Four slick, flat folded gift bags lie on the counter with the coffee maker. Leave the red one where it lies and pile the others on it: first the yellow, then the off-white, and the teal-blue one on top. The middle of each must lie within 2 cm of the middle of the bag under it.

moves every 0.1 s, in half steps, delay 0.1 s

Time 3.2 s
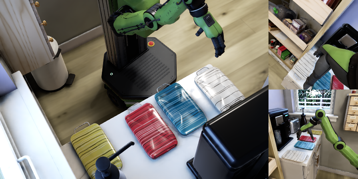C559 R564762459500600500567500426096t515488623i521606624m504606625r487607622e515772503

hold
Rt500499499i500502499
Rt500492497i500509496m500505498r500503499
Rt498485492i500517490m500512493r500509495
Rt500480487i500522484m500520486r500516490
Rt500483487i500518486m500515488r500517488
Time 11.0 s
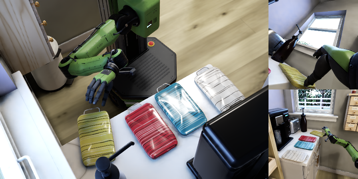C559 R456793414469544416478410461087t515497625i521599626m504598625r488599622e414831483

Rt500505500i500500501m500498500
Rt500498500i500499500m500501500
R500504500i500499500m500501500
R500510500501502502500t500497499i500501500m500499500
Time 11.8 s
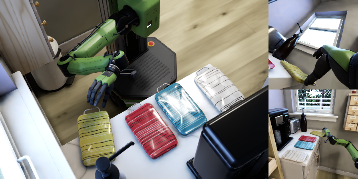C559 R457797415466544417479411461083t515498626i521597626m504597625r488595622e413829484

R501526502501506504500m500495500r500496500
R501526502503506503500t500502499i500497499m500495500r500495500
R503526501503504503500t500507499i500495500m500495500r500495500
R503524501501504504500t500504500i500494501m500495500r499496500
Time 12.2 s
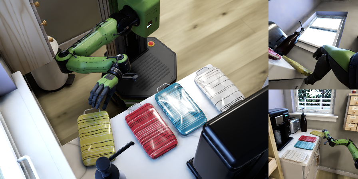C559 R457802415462544419480410460078t515500625i521593625m504591625r488591622e411823486

R501522497501504504500t500505500i500493500m500495500r499496500
R501518491t500502500i500499500m499500500r500496500
R501516480499500503500t500508500i500497500m500499500r500496500
R501510474497500503500t500503500i500496500m500496500r500496500
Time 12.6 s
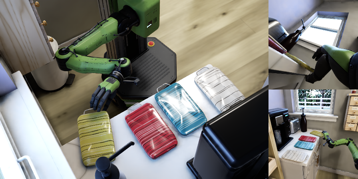C559 R457807414459544420481410460065t515506624i521586625m504586625r487586622e411819487

R501508472497498503500t500504500r500495500
R500508470t500504500i500495500m500495500r500495500
R501506472496498501500i500495500m500495500r500495500
R503504478496498501500t500505500i500495500m500495500r500496500
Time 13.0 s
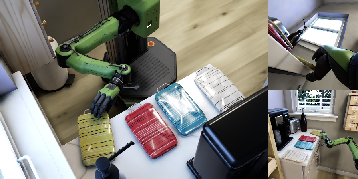C559 R457809407459541419483409462055t515512625i521581625m504582625r487579622e413813487

R502500489t500504500i500495500m500495500r500495500
R501500496498500501500t500504500i500495500m500495500r500496500
R502498499t500504500i500495500m500495500r500495500
R503498503498500501500t500504500i500495500m500495500r500495500
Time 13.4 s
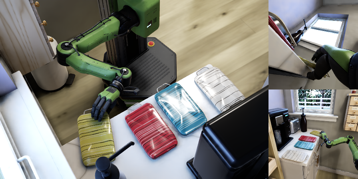C559 R457810405459540418484408464045t515516625i521576625m504576625r487575622e414809487

R503496503498500501500t500504500i500495500m500495500r500495500
R501496502t500505500i500495500m500495500r500495500
R501492502498500501500t500505500i500495500m500495500r500495500
R501488502496500501500t500505500i500495500m500495500r500495500
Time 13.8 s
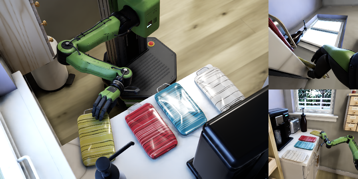C559 R458809405459538417485408465032t515521625i521569625m504569625r487568622e415808487

R503482501t500505500i500495500m500495500r500495500
R503482501498498501500t500505500i500495500m500495500r500495500
R500482500500496500500t500505500i500495500m500495500r500495500
R500480500500496500500t500505500i500495500m500495500r500495500
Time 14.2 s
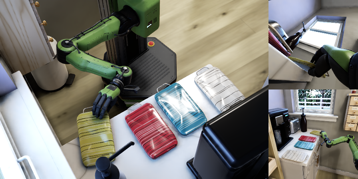C559 R458805405459536416486407466021t516527625i521563625m504563626r487562622e415806487

R501476497500494500500t499505500i500495500m500495500r500495500
R501470497498494501500t499501500i500494500m500494500r500495500
R501458497496492501500t500506498i500497499m500498499r500495500
R502440499492490501500t501516495i500493497m500497498r500497500
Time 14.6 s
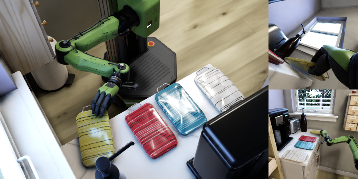C559 R458799405463536415487407466015t515528625i521559626m504558626r487556622e413809488

R501426502489486500500t502527491i500489495m500496497r501497499
R501418504487484500500t502528490i499485494m500493497r501496498
R509428507488482502500i499484493m501492496r501495498
R522444515488478502500t501525490i499483493
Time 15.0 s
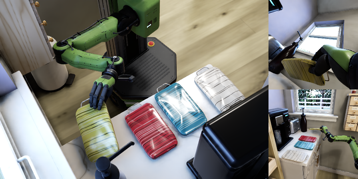C559 R458784405472529409491404472012t516532624i521560626m504558625r488555622e410811490

R544466529490474501500
R566492542494470500500
R578508551494468500500
R583514553496466499500e510552480
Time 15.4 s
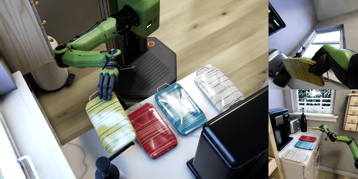C559 R470779412491524403497403476012t517532624i522559626m505558625r488555622e409817489

R581514554496464499500
R580514552496464499500e509530488
R567512546496468499500e504514494
R551510535496476501500
